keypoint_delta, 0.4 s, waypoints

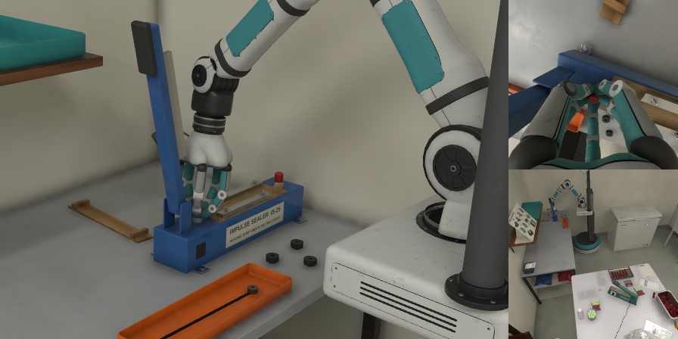R -78 603 1477, -10 99 -12, 95 13 28, 12, tips 0 -13 146, 13 -4 146, 9 12 146, -9 12 146, -13 -4 146. Base. Camera 1498, 2 33 94, 100 -5 0

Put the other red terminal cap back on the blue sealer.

R501515500506500501497498498t500519487i474508481m482477480r518476479l527509479 B500500500
